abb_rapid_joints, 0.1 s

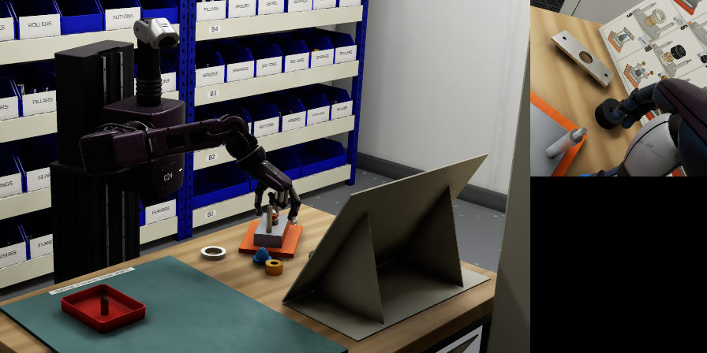R joints 124 65 -108 104 91 -65 26, 512 -258 105, 0 1 -100, 97 25 0, 55, tips 12 5 105, 20 72 105, 5 73 106, -8 34 56, -17 33 50. Torso joints 505. Base. Camera 1176 -1876 759, -37 87 -31, 91 40 4
MoveAbsJ [123.9,65.1,-108.1,104.5,91.2,-65.3,26.2], vmax, fine, tool0;
g_MoveTo 54.7;
Set_thumb [12.1,5.4,104.8];
Set_index [20.0,72.4,105.2];
Set_middle [4.9,73.0,105.7];
Set_ring [-8.0,33.9,55.7];
Set_little [-17.5,32.9,50.4];
Set_torso [505.0];
Set_base [0.0,0.0,0.0];

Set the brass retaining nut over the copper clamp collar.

MoveAbsJ [120.4,66.8,-110.7,97.7,92.1,-60.2,17.2], vmax, fine, tool0;
g_MoveTo 54.5;
Set_thumb [12.2,6.0,104.3];
Set_middle [4.9,72.4,105.2];
Set_little [-17.3,32.9,50.5];
Set_torso [506.1];
